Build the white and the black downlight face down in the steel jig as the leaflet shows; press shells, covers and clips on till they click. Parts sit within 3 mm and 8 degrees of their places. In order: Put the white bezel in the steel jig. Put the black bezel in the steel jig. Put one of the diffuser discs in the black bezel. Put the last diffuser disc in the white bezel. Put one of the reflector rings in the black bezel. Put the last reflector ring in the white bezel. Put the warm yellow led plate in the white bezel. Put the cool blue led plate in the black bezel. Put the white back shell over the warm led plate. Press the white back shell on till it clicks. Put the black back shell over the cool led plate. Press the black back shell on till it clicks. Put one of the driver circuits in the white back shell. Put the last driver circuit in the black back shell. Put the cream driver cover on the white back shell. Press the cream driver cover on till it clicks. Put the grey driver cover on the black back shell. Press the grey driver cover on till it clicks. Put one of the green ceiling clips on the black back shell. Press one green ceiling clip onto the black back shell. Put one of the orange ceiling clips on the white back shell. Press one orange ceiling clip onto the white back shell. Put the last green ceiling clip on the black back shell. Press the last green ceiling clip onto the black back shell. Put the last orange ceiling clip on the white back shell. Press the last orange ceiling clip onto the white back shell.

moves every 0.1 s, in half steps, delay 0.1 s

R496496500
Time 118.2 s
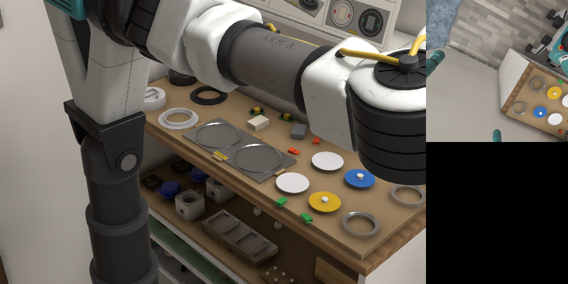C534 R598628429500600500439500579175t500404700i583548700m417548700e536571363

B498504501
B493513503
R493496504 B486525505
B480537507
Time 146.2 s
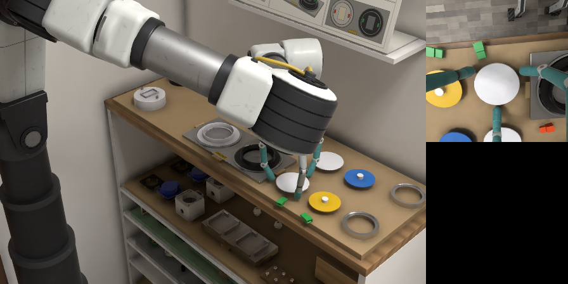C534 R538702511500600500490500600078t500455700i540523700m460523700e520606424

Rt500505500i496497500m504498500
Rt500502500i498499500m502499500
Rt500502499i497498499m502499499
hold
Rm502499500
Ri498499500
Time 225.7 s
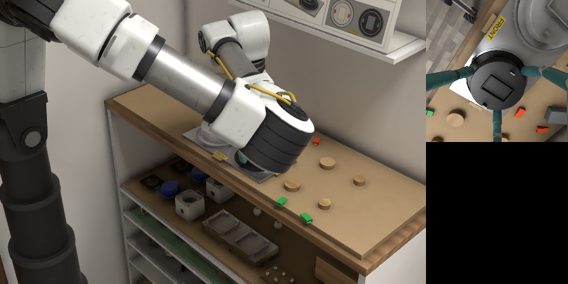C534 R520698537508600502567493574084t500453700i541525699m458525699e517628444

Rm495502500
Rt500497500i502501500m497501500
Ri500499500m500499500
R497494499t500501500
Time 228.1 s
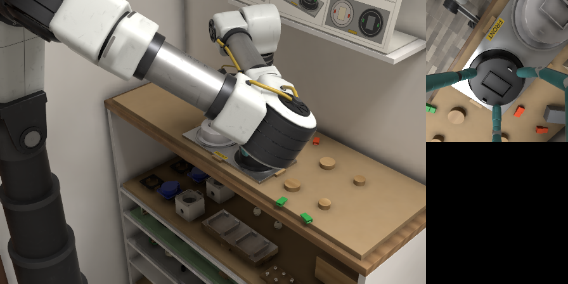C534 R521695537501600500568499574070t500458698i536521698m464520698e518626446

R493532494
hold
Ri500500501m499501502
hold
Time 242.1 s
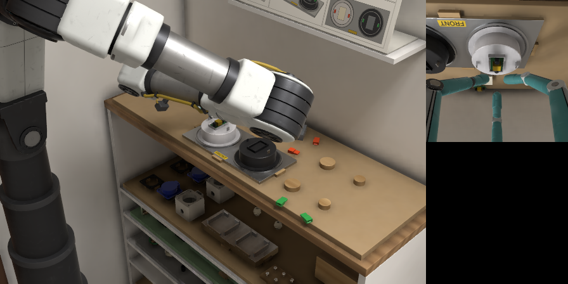C534 R500686563548576543470468590025t500480700i517509699m484509700e520626461

Rt500501500
Rt500517501i496499503m502499503
Rt500542500i494500509m504497509
Rt500569489i485497511m512492511
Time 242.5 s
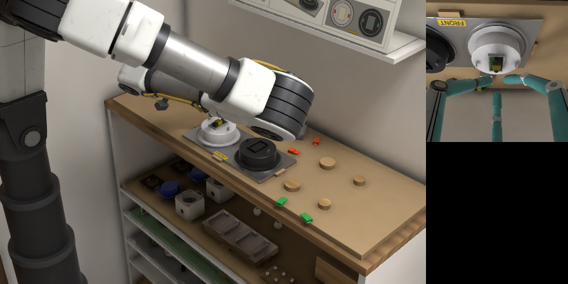C534 R499686563548576543470468590016t500491701i515509701m485509702e520626462

Rt500577473i481495508m516490508
Ri487497503m513492503
Ri492498500
Rt500501500i497499500m502501500
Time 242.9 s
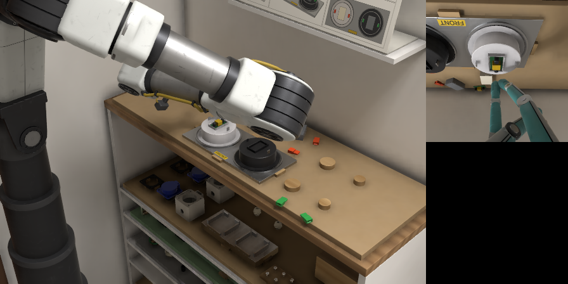C534 R499686563548576543470468590045t500575677i501508713m497499713e520626462

Rt500490508i497496496m506498495
Rt500465519i501495482m497504481
Rt500442523i506496455m491508454
Rt500443514i514501445m483514443
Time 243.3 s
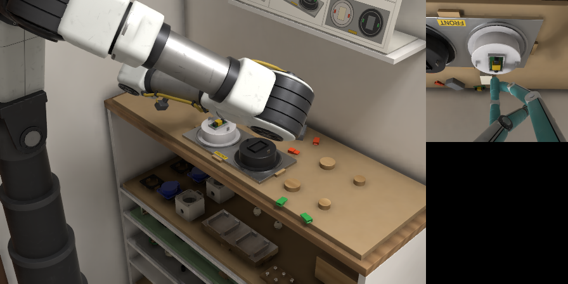C534 R499686563548576543470468590031t500553691i498506701m503494698e520626462

Rt500462504i514502458
Ri506505478m493509480
Rt500489501i506503495m498503494
Ri502501494
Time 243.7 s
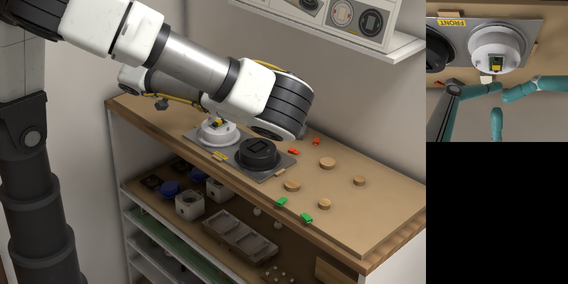C534 R499686563548576543470468590009t500503699i512507651m487507648e520626462

R501498502
R521500517493490494500
R548500533484476488500
R574502552473460479500
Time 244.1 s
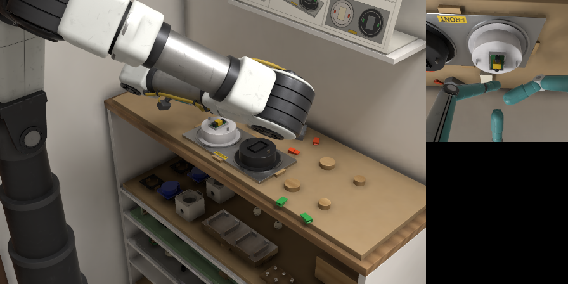C534 R501686565548576543467470590008t500500699i513508646m487508646e521625462

R590504558465448472500e533428525
R584506550458434466500
R569506532452424460500
R544506511447418460500
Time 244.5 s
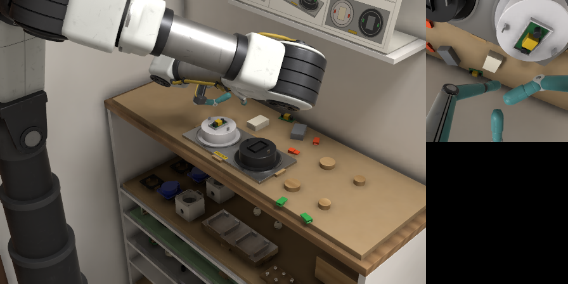C534 R516687574548577543436497577008t500500699i513508646m487508646e526615466

R525506493446416458500
R508508479446416458500e518434505
R498510470445416457500e516436506
R498508470445416457500e512446503
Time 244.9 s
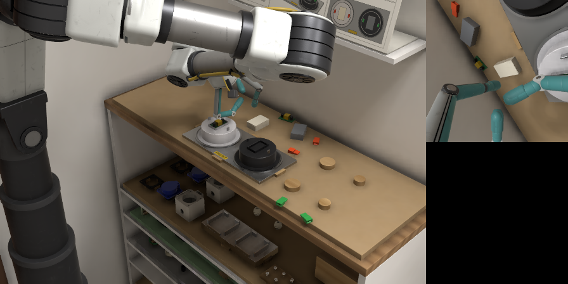C534 R521689573546578542412535532008t500500699i513508646m487508646e529603468

R506508480446416458500e508464494
R528508498450422461500e504482494
R551508521454430466500e504478505
R576504547466444474500e503470525
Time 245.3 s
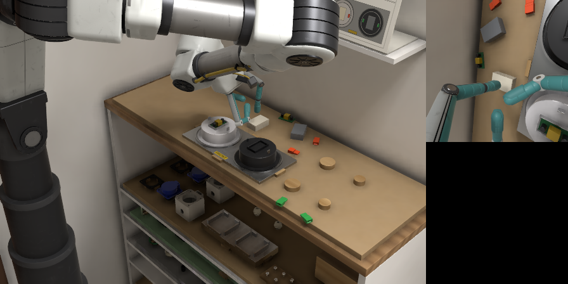C534 R523691570546579540422558476008t500500699i513508646m487508646e531596469

R589502565476460480500e501476532
R581498564484474488500e499494522
R562498549490484493500
R535496528
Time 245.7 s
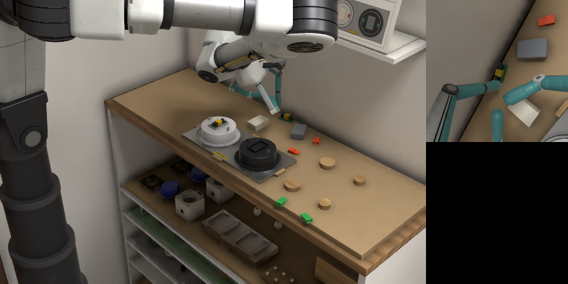C534 R538692580546580539438560450008t500500699i513508646m487508646e531593474

hold
hold
R498498501499500498500
R498498501
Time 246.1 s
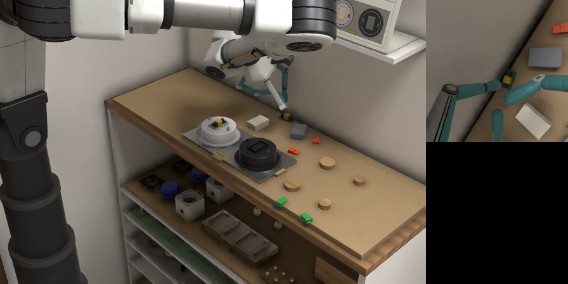C534 R541692583545580539439560448008t500500699i513508646m487508646e531593476

hold
R502506504
R511520510
R519534518
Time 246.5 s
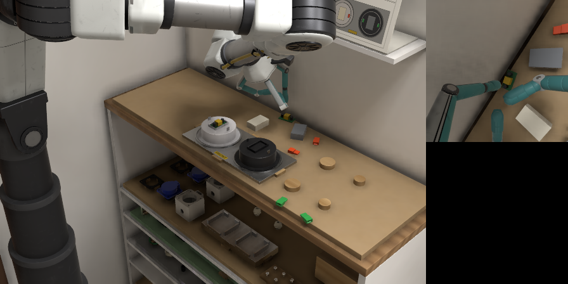C534 R541693583546580539440560448008t500500699i513508646m487508646e531593476

R522538521
R517538519
R509536509
R502530504
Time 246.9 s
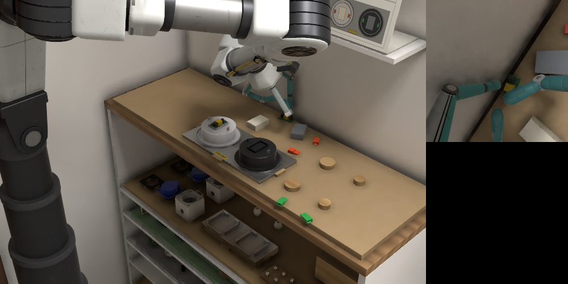C534 R545700586546580539440560448008t500500699i513508646m487508646e529597480

R498518501
R496510500
hold
R494500496
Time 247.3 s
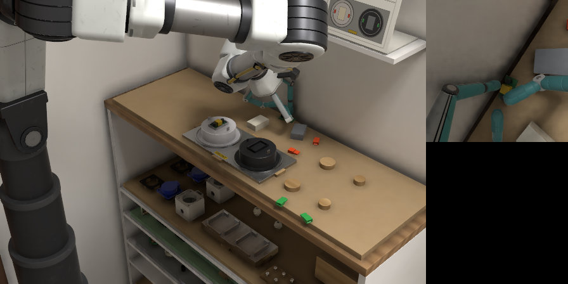C534 R545703586546580539440560448008t500500699i513508646m487508646e529600481

R491498491
R486498484
R485496481
R481498478
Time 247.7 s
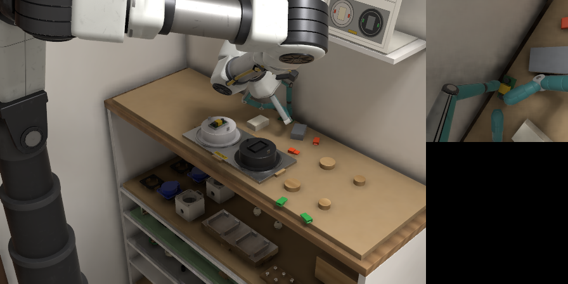C534 R544704585546580539440560448008t500500699i513508646m487508646e529600479

R480498476
R480498474
R477498473
R477498473
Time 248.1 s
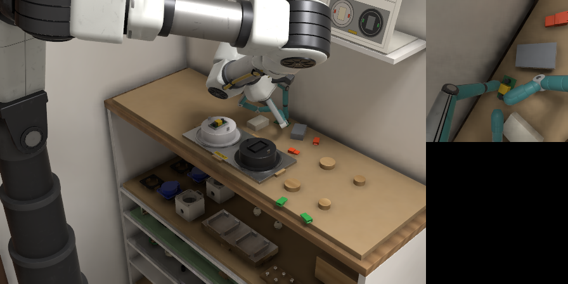C534 R541704580546580539440560448008t500500699i513508646m487508646e529600476

R477498473
R482498480
R488496488
hold
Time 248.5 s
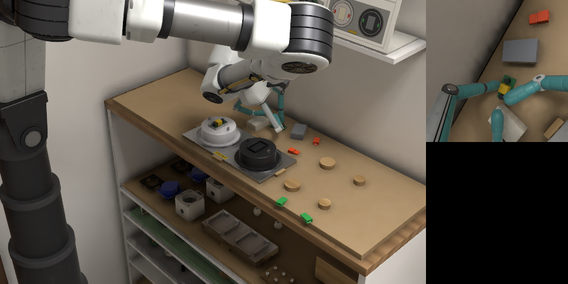C534 R538704576546580539440560448008t500500699i513508646m487508646e530601473

hold
hold
R492468497497500503500
R488440492494500507500
R481428487490500511500e513432490
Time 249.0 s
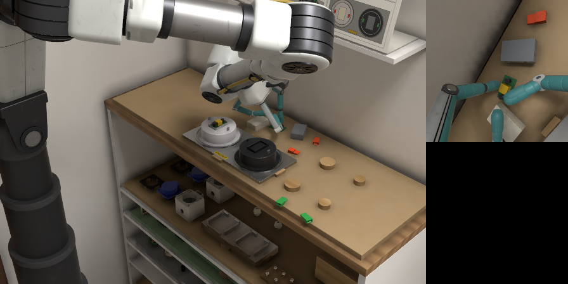C534 R538703575545580539439560447008t500500699i513508646m487508646e530600472

R472440482486500517500e510438493
R478464486e506456495
R485482491493500508500
hold
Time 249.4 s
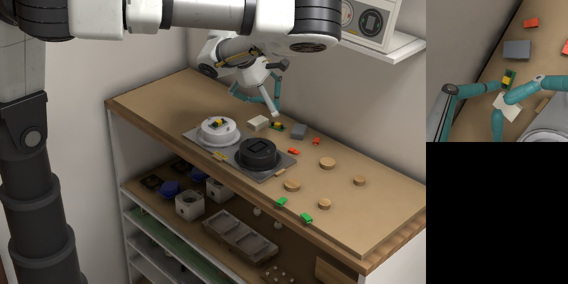C534 R534693573539586534435551444008t500500699i513508646m487508646e532590470

hold
hold
R509512509
R516528517
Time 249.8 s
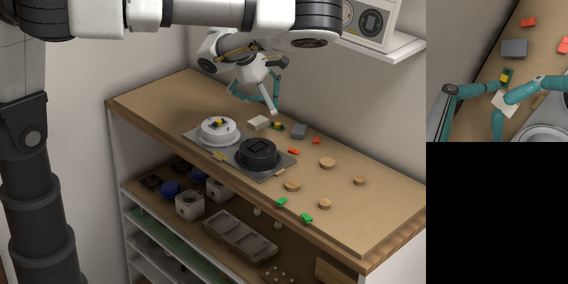C534 R533692572538587532435550443008t500500699i513508646m487508646e532589471

R523538522
R521538521
R513536514
R505534506
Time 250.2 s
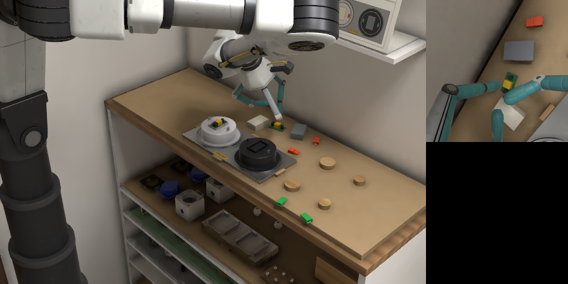C534 R537698575538587532434550443008t500500699i513508646m487508646e531592474

R499526503
R498514501
hold
R497502497
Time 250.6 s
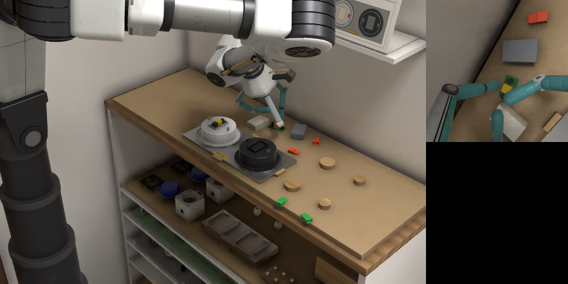C534 R538703576538587532435550443008t500500699i513508646m487508646e530595476

R492500493
R488498488
R484498483
R482498480
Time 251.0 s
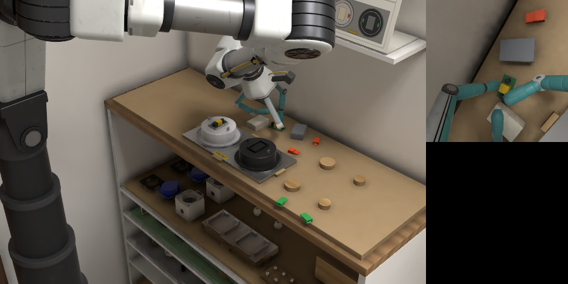C534 R538704575538587532434550443008t500500699i513508646m487508646e530596475

R481498478
R480496476
R478496475
R477498473
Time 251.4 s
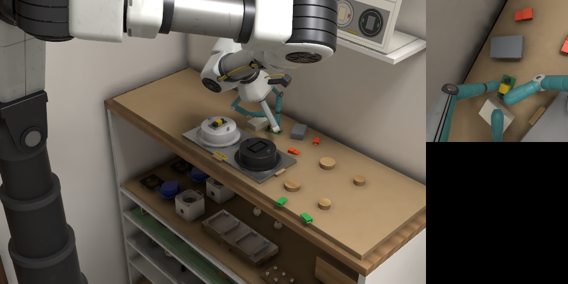C534 R535704571538587532434550443008t500500699i513508646m487508646e531596472

R477498473
R480498474
R484498483
hold
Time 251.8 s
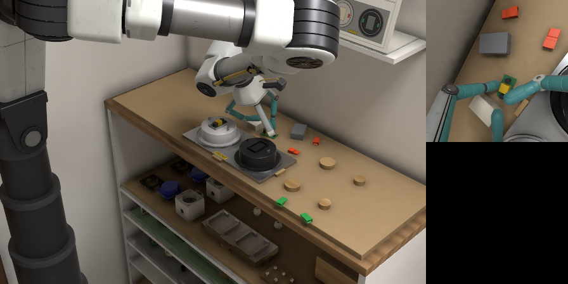C534 R532703567538587532435550443008t500500699i513508646m487508646e531597468

hold
hold
R497474499
R497452499
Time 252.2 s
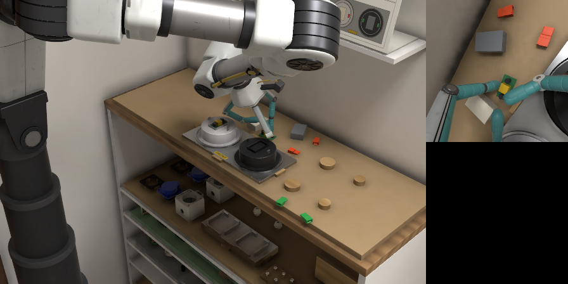C534 R531703566538587532434550443008t500500699i513508646m487508646e531597467

R498440501e507460486
R498448501
R496466502
R496482500
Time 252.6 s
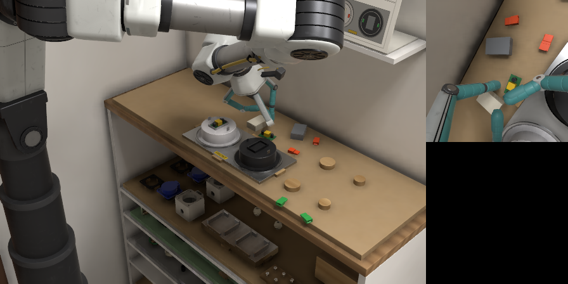C534 R531695566538587533435550443008t500500699i513508646m487508646e532592466

hold
hold
R498498501
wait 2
Rt500499500i501500501
Rt500486504i506503515m494503514
